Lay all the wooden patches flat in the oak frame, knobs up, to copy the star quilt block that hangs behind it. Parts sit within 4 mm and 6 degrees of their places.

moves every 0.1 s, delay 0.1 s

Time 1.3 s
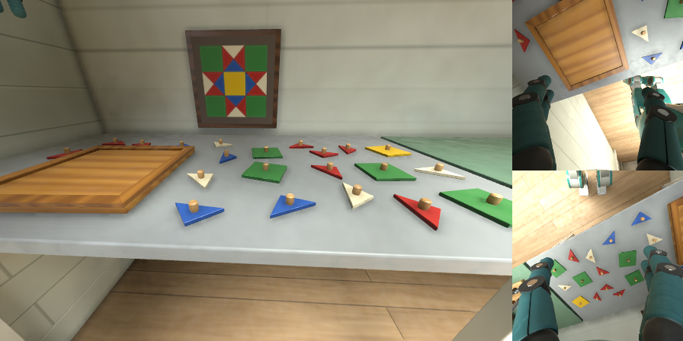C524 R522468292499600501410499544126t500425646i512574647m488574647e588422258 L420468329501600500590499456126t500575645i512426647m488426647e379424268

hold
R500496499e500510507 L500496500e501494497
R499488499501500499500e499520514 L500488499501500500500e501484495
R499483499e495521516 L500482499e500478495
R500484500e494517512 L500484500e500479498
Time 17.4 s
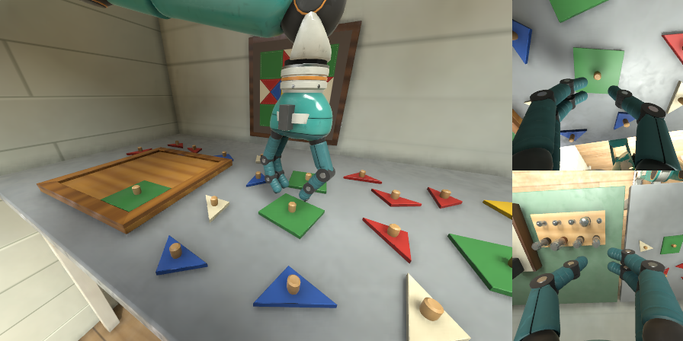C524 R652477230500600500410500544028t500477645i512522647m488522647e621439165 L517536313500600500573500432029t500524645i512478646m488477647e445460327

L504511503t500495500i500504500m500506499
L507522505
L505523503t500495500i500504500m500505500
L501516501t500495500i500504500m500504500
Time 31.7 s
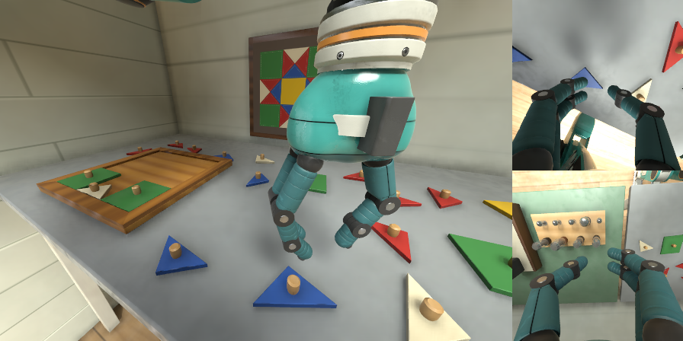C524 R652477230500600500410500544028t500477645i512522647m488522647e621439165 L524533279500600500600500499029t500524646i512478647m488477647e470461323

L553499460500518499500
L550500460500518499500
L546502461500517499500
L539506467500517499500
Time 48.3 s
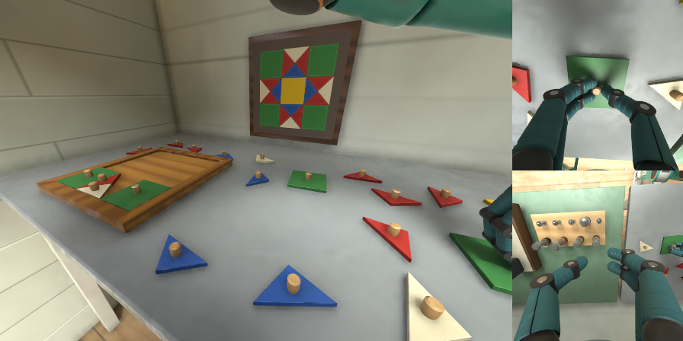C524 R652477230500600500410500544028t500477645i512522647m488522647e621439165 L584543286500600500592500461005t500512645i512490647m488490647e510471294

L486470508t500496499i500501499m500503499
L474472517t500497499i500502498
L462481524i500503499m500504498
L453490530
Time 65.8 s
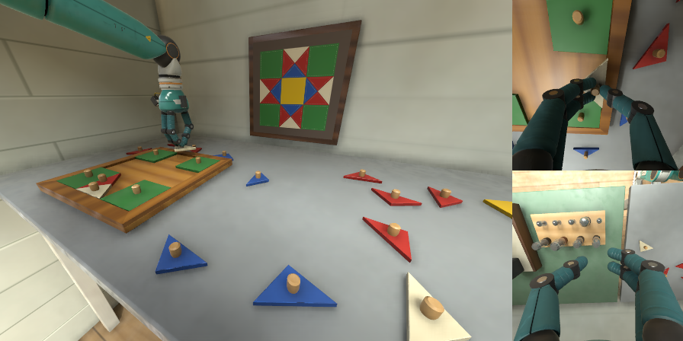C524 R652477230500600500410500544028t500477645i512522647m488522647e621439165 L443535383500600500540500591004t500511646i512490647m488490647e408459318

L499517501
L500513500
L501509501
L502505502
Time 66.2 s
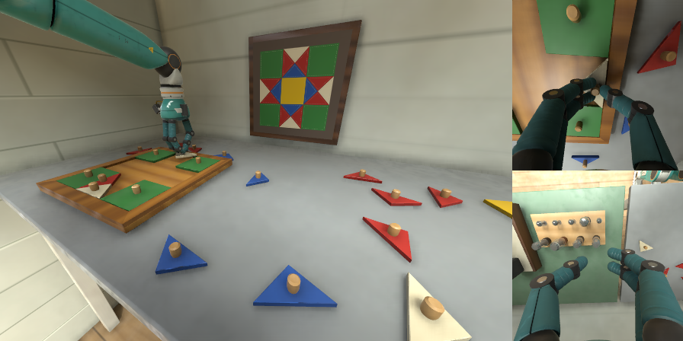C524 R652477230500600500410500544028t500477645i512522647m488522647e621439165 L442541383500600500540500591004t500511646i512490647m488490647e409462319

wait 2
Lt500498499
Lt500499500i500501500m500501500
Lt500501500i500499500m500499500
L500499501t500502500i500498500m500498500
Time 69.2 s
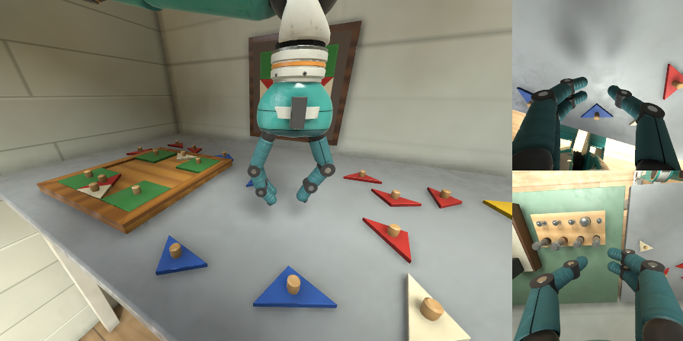C524 R652477230500600500410500544028t500477645i512522647m488522647e621439165 L517533301500600501599500485029t500524646i512478647m488477647e448459327

L538500458500519500500e553504494
L538500458500519500500e552503490
L536502460499518500500
L534502463499518499500
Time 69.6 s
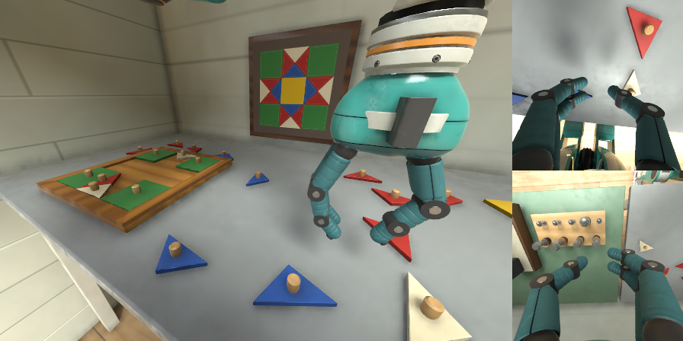C524 R652476230500600500410500544028t500477645i512522647m488522647e621439165 L533534282499600501591501458029t500524646i512478647m488477647e471461323

L529506468500518499500
L523508475500517499500
L513506485500511500500
hold
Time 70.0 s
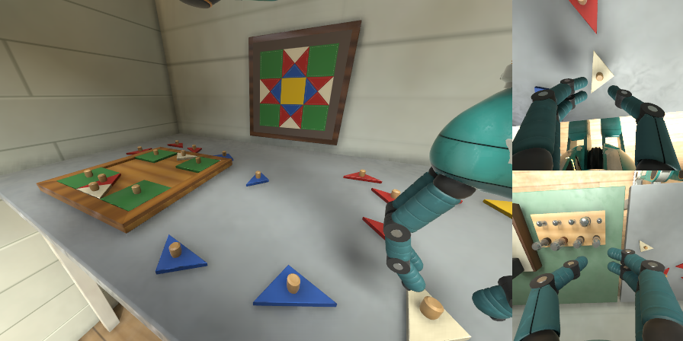C524 R652477230500600500410500544028t500477645i512522647m488522647e621439165 L543536271500600500578501438029t500524646i512478647m488477647e485464317

hold
hold
L502511504499500499500t500495500i500506500m500506500
L504522507498500499500t500494500
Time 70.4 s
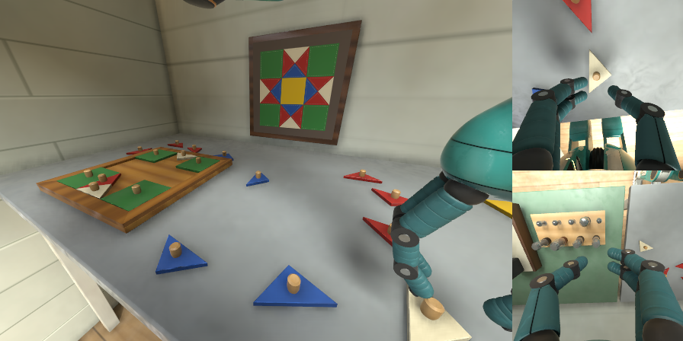C524 R652477230500600500410500544028t500477645i512522647m488522647e621439165 L544538272500600500578500438027t500523646i512479647m488478647e484465317

L503522506t500494500i500506500m500506500
L502516502499500499500t500494499i500507499m500507499
L500509500t500494499i500507499m500506499
Lt500495500i500506500m500506500
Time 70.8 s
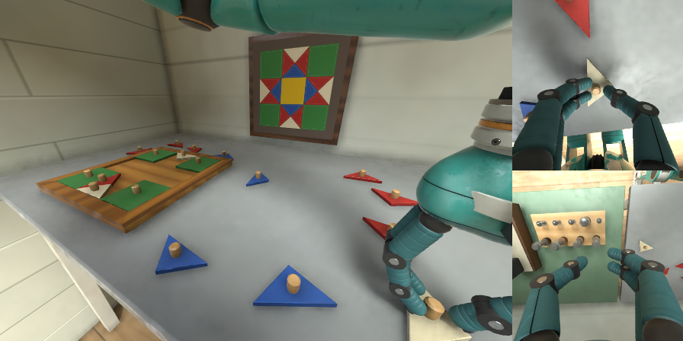C524 R652477230500600500410500544028t500477645i512522647m488522647e621439165 L544545273501600498578498438011t500515645i512487647m488486647e484470317

Lt500496500i500505500m500505500
Lt500496500i500505500m500505500
Lt500501500i500506500m500501500
Lt500497499i500502499m500503499
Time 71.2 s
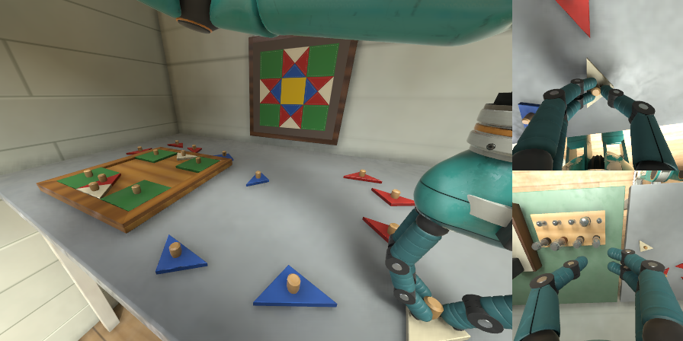C524 R652477230500600500410500544028t500477645i512522647m488522647e621439165 L544545273501600498578498438005t500513646i512491647m488490647e484470317

Lt500496498
L500499500
L500491500
L498480501t500497499i500502499
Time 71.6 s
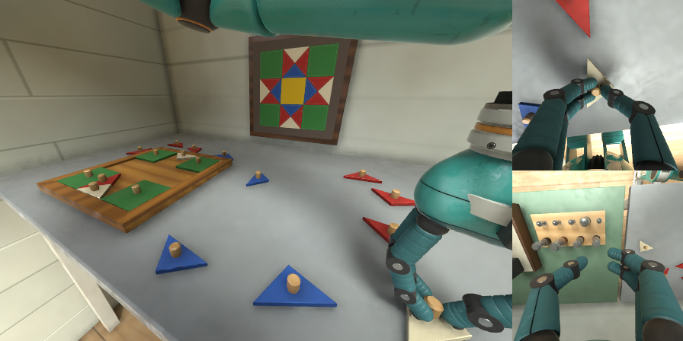C524 R652477230500600500410500544028t500477645i512522647m488522647e621439165 L544544273501600498578498438004t500512645i512491647m488490647e484469318

L490472506500499500500
L479469513500498500500
L466477522500497501500
L456488530500497501500e450485517
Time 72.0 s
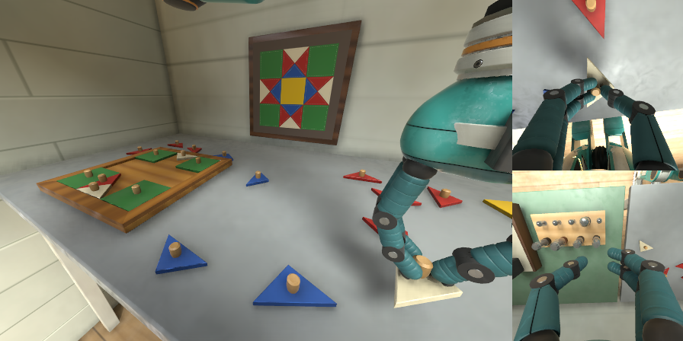C524 R652477230500600500410500544028t500477645i512522647m488522647e621439165 L536532279502600499580498440004t500512645i512491647m488490647e473462322

L448496534500497501500
L446499535
L446500535500498500500
L445500536500497500500
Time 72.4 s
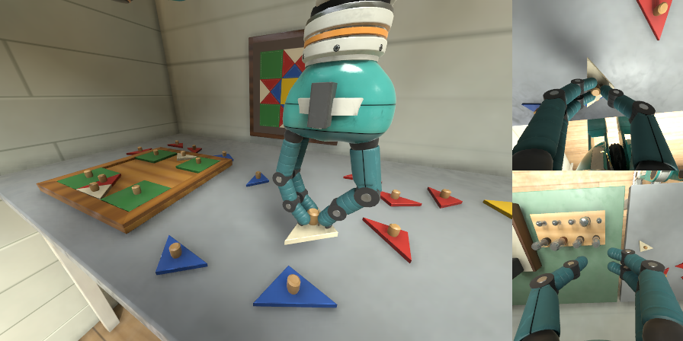C524 R652477230500600500410500544028t500477645i512522647m488522647e621439165 L513531294502600499582498443004t500512645i512491647m488490647e445458327

L446500536500498501500e434491492
L446500536500498501500e435490486
L445500536501497501500e438489480
L445501536501497501500
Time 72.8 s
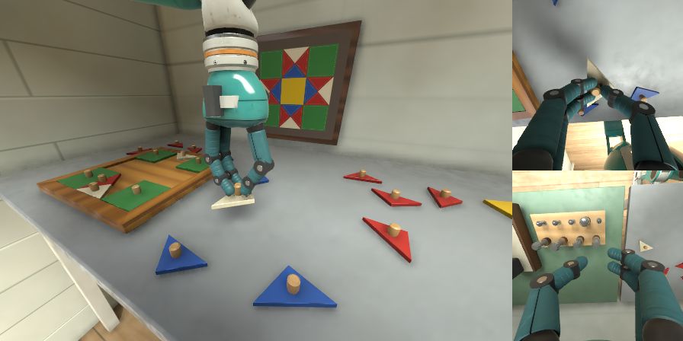C524 R652477230500600500410500544028t500477645i512522647m488522647e621439165 L489531310501600499584498446004t500512645i512491647m488490647e416454321

L445500537500498501500
L445501536500498501500
L446499536500498501500
L447499536501498500500
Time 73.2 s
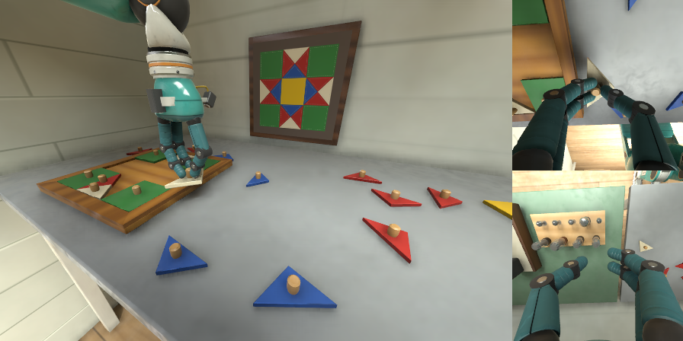C524 R652477230500600500410500544028t500477645i512522647m488522647e621439165 L465531326501600499586499449004t500512645i512491647m488490647e395451308

L446500536501497500500
L445500536500497501500
L445500537500498501500
L445500537501498500500
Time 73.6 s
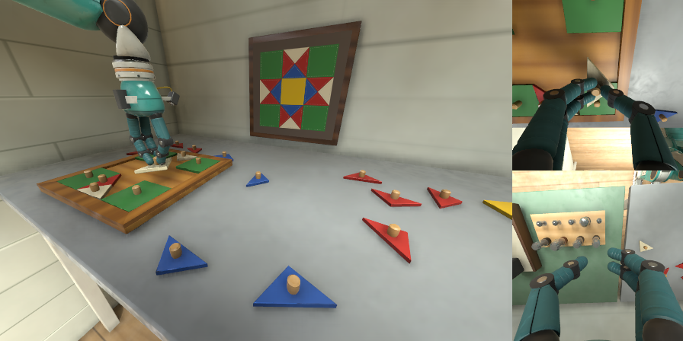C524 R652477230500600500410500544028t500477645i512522647m488522647e621439165 L441532342501600499588499452004t500512645i512491647m488490647e385448298

L445500536501498500500
L446500536500498501500
L448501535500497501500
L452502532
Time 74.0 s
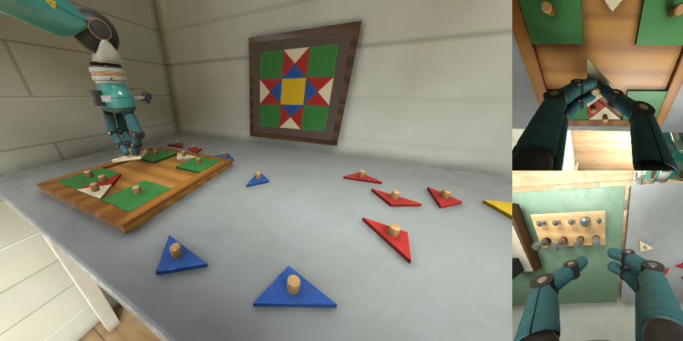C524 R652477230500600500410500544028t500477645i512522647m488522647e621439165 L418532358501600499590499456004t500512645i512491647m488490647e383448296

L459506527501498501500
L467510522501498501500e506505508
L482508512
hold
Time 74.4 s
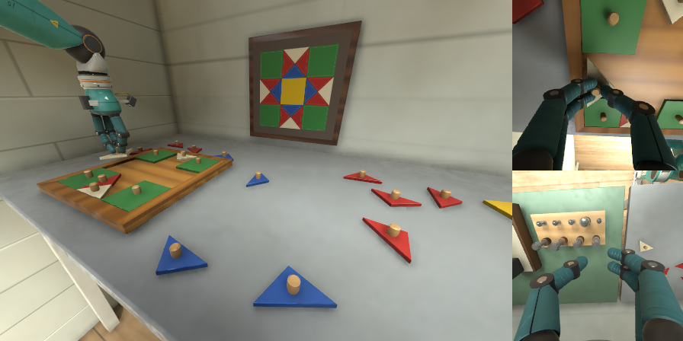C524 R652477230500600500410500544028t500477645i512522647m488522647e621439165 L404535367501600500591499458004t500512645i512491647m488490647e385450299

L500501500
hold
L500501500501499500500
L500508501500498500500
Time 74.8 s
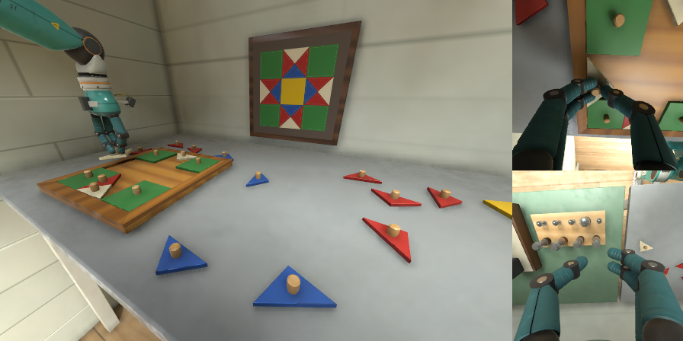C524 R652477230500600500410500544028t500477645i512522647m488522647e621439165 L404535367500600500591500458004t500512645i512491647m488490647e385450299

L500515501500498500500
L500516501500498500500
L500513501
L499509500
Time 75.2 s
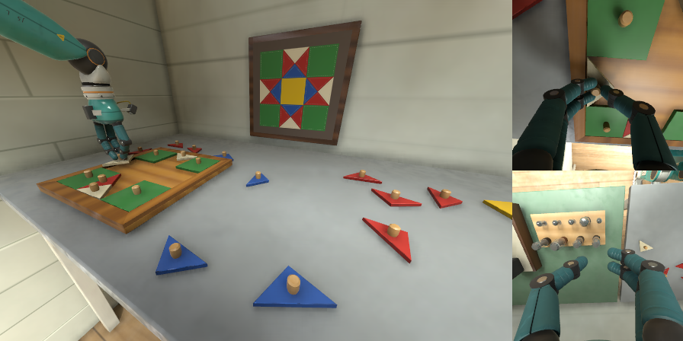C524 R652477230500600500410500544028t500477645i512522647m488522647e621439165 L404541368500600500592500461004t500512645i512491647m488490647e386452301

L498505501m500503498
hold
hold
hold
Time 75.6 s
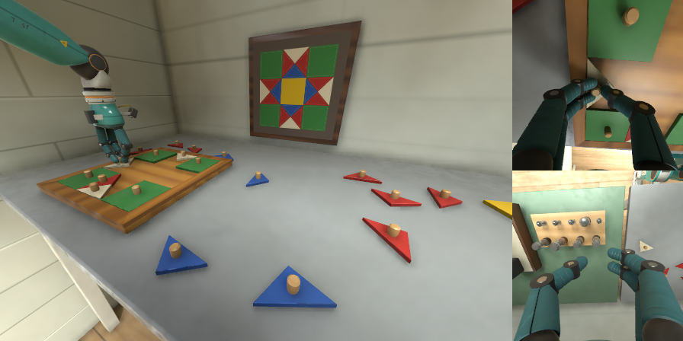C524 R652477230500600500410500544028t500477645i512522647m488522647e621439165 L403543368500600500592500461004t500512645i512491647m488490646e386453301

Lt500499500i500501500m500502500
L500499500t500501500i500501500m500500501
Lt500502500i500498500m500498500
Lt500503500i500497500m500497500
L500499500t500504500i500495500m500496500
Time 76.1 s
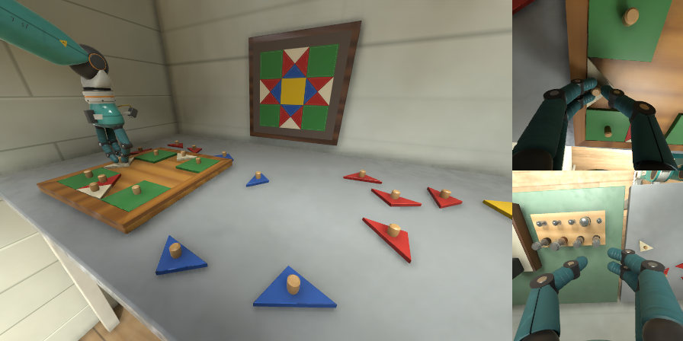C524 R652477230500600500410500544028t500477645i512522647m488522647e621439165 L403542368500600500592500461007t500514645i512490647m488489647e386453301

L500496500t500507500i500490500m500492500
L500487500t500508500i500489500m500491500
L501480499500501500500
L510482496500507500500
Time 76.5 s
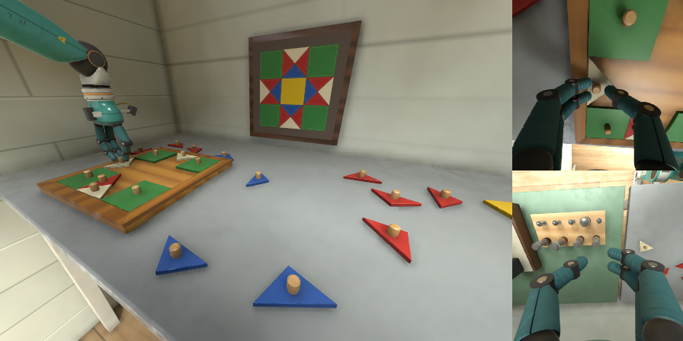C524 R652477230500600500410500544028t500477645i512522647m488522647e621439165 L403538368500600501592500461024t500521646i512480647m488481647e385451300

L520488494500512500500m500498500
L527495493500514500500
L529501493499515500500
L528506493499515500500
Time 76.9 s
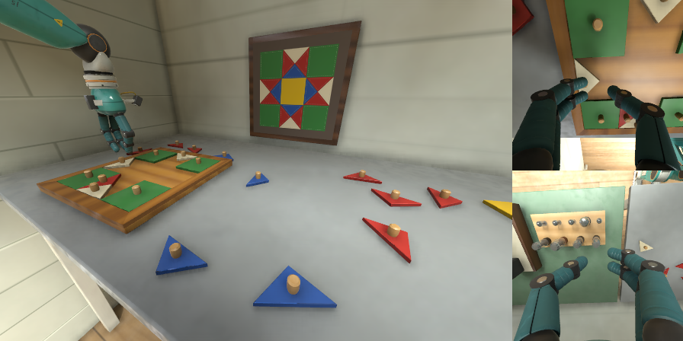C524 R652477230500600500410500544028t500477645i512522647m488522647e621439165 L412534365500600501584500445028t500523646i512477647m488478647e385450300

L522508494500513500500
L512506496500509500500
hold
hold
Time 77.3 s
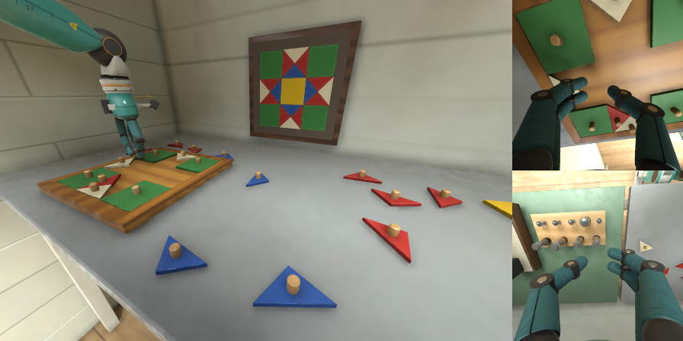C524 R652477230500600500410500544028t500477645i512522647m488522647e621439165 L420537363500600500574500432029t500523646i512477647m488478647e386451301

hold
B501501500
B503505500
B506512500
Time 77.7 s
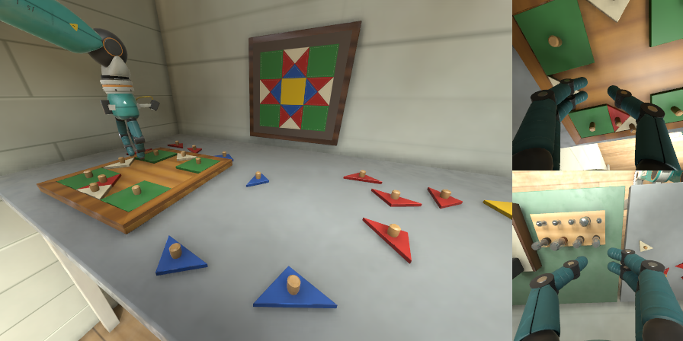C524 R652477230500600500410500544028t500477645i512522647m488522647e621439165 L420536363500600500574500432029t500523646i512477647m488478647e386451301

B509518500
B512523500
B515527500
B517531500
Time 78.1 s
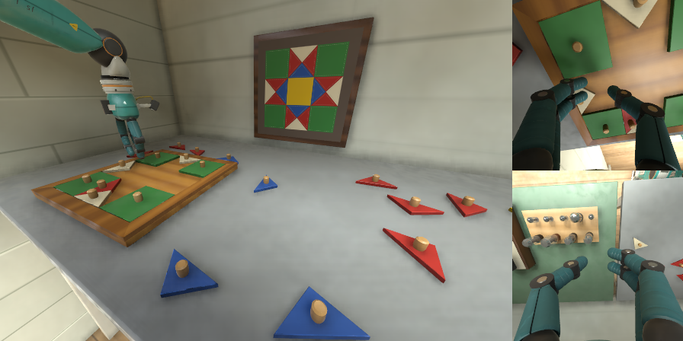C524 R652477230500600500410500544028t500477645i512522647m488522647e621439165 L420537363500600500574500432029t500523646i512477647m488478647e386451301

B518533500
B519535500
B519535501
B519535501
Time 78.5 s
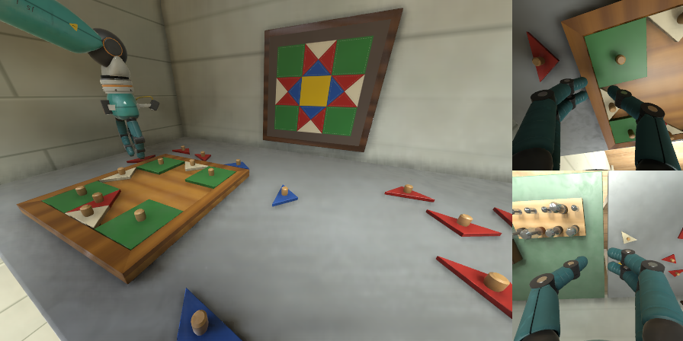C524 R652477230500600500410500544028t500477645i512522647m488522647e621439165 L420537363500600500574500432029t500523646i512477647m488478647e386451301

B518533500
B516530500
B514526500
L501499499 B511521500
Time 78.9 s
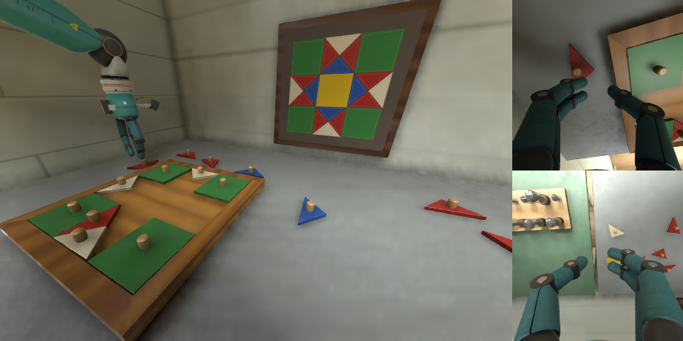C524 R652477230500600500410500544028t500477645i512522647m488522647e621439165 L420537363500600500574500432029t500523646i512477647m488478647e387451301

B509516500
B506511500
hold
hold
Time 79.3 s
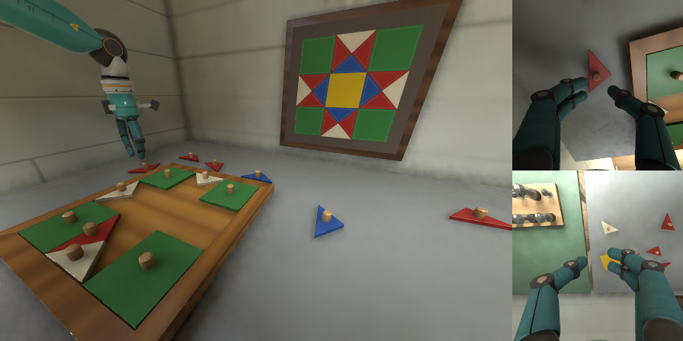C524 R652477230500600500410500544028t500477645i512522647m488522647e621439165 L420537363501600500574499432029t500523646i512477647m488478647e387451300

hold
L504511502t500495500i500506500m500506500
L505522506
L503523505t500495500i500506500m500506500
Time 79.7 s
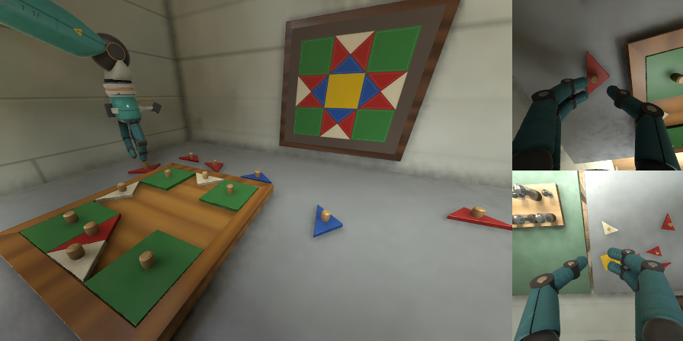C524 R652477230500600500410500544028t500477645i512522647m488522647e621439165 L421541364500600500574499432021t500520646i512481647m488482647e388453303

L501516502t500495500i500506500m500506500
L500508499t500495500i500506500m500506500
Lt500495500i500506500m500506500
L500500500t500495500i500506500m500506500
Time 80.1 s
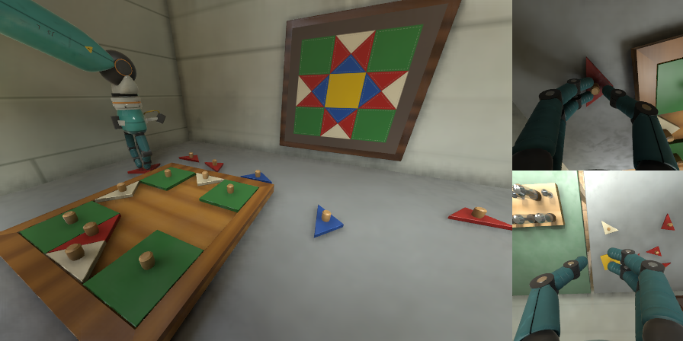C524 R652477230500600500410500544028t500477645i512522647m488522647e621439165 L421546365500600500574500432009t500514646i512488647m488488647e389455304

Lt500495500i500506500m500506500
Lt500499500i500504500m500502500
Lt500497498i500503498m500503498
Lt500496498
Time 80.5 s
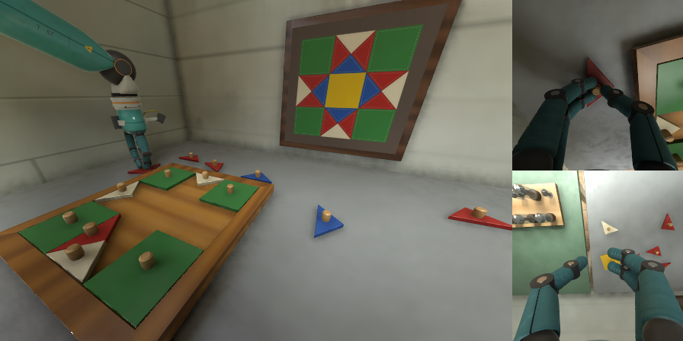C524 R652477230500600500410500544028t500477645i512522647m488522647e621439165 L421546365500600500574500432005t500513646i512491648m488491647e389455304

L500499500
L500490500
L502480499
L510472494500497500500
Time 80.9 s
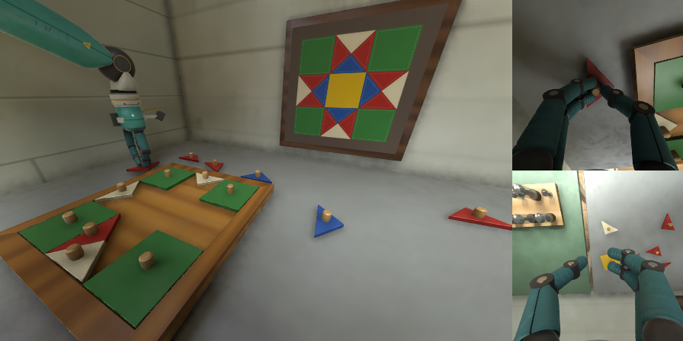C524 R652477230500600500410500544028t500477645i512522647m488522647e621439165 L422541364501600500574500432004t500512645i512491647m488491647e388453303

L519469487500493500500
L531475479500492500500
L539487472499492500500
L545495470499491500500
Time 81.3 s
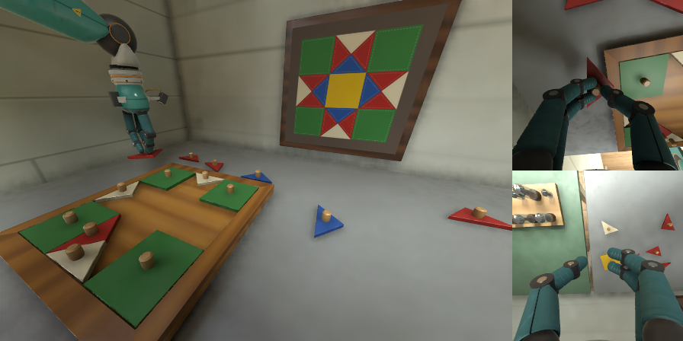C524 R652477230500600500410500544028t500477645i512522647m488522647e621439165 L434531356500600500581500441004t500512645i512491647m488491647e387450301

L546499469500491500500
L546501469500492500500e511502511
L545503470500492500500e516502515
L540507473500492500500
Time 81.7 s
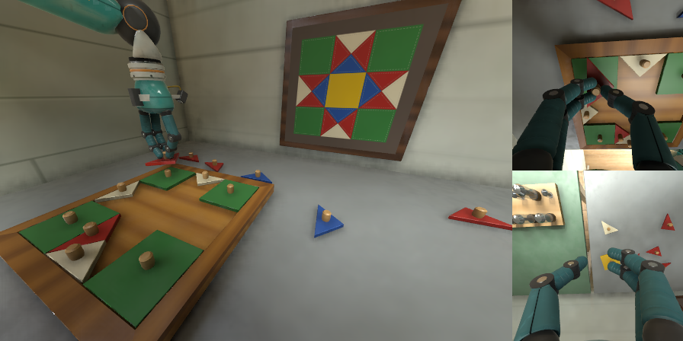C524 R652477230500600500410500544028t500477645i512522647m488522647e621439165 L454531342500600501587501451004t500512645i512491647m488491647e392450306

L531511478499492499500
L518508487499495499500
L506503496
hold
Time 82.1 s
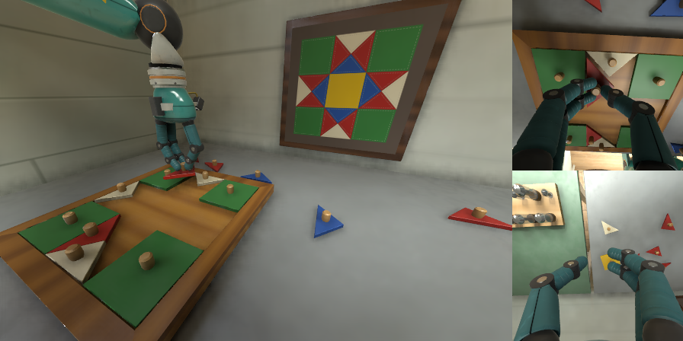C524 R652477230500600500410500544028t500477645i512522647m488522647e621439165 L463534336500600500591500458004t500512645i512491647m488491647e396453310

hold
L500500500
hold
hold
L500500501
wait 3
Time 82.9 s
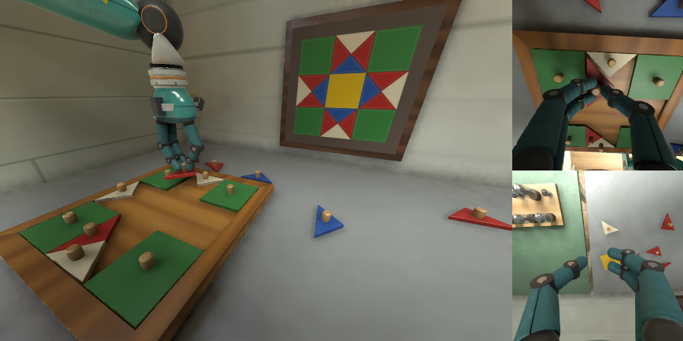C524 R652477230500600500410500544028t500477645i512522647m488522647e621439165 L463534337500600500591500458004t500512645i512491647m488491647e396453310

L497506501
L496511502
L497512501500501500500
L499510500
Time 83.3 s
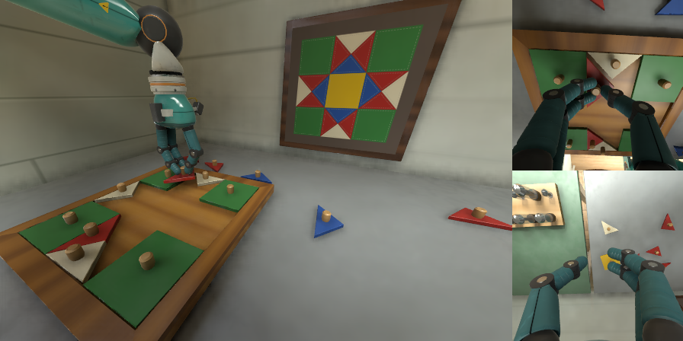C524 R652477230500600500410500544028t500477645i512522647m488522647e621439165 L461538337500600500590500457004t500512645i512491647m488491647e396454310

L500509500
L500509501
L499507503
L499504505
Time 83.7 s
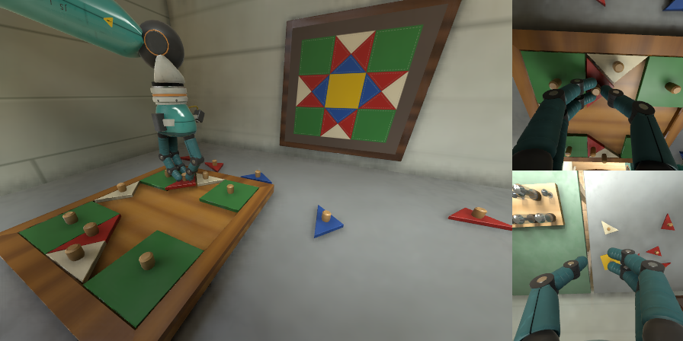C524 R652477230500600500410500544028t500477645i512522647m488522647e621439165 L461542338500600500590500457004t500512645i512491647m488491647e396455310

L499502504
hold
hold
Lt500497499i500501500m500502500
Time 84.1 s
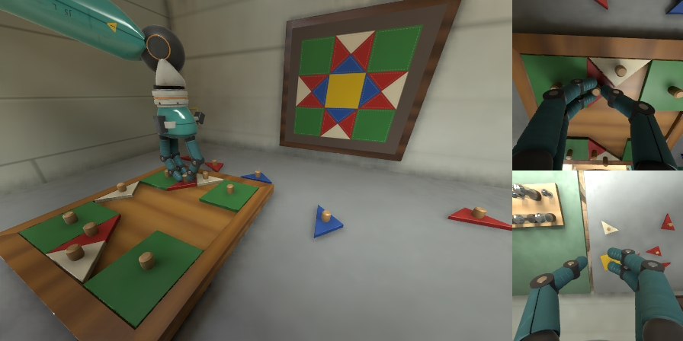C524 R652477230500600500410500544028t500477645i512522647m488522647e621439165 L461542338500600500590500457004t500512645i512491646m488491647e396456311

L500499501t500499500m500501500
Lt500501500i500499500m500499500
Lt500502500i500498500m500498500
L500499500t500503500i500496500m500496500
